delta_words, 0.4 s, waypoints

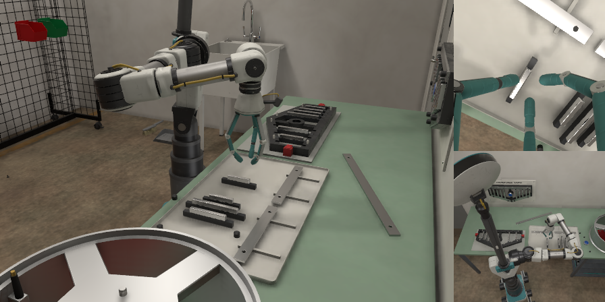R 61 505 1076, 0 100 2, -39 1 -92, 31, tips 0 -22 199, 19 11 199, -19 11 199. Base. Camera 611, 0 41 91, 100 0 0

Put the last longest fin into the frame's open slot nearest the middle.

R left 73 down 13 near 124 tipnear 1 cw 1 open 1t500500500i500500500m501500500
